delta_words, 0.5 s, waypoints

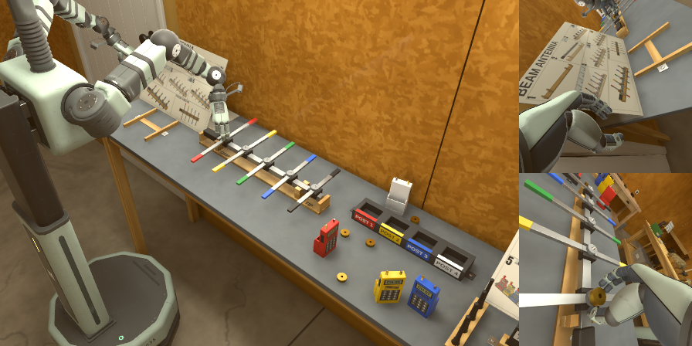R -140 942 1323, -1 100 1, 14 1 -99, 36, tips 12 15 104, 20 64 105, 5 64 105, -8 34 55. L -561 901 1751, 0 100 0, -98 0 22, 35, tips 13 -16 104, 20 -63 105, 6 -64 106, -8 -34 56. Base. Camera 1031, -1 65 76, 100 2 0

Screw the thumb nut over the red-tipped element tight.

R right 1 ccw 62 tipright 1 open 1t500500500i500500500m501501500r500500500 L right 0 tipaway 0 close 1t500499500i500500500m500500500r500500500 B500500500
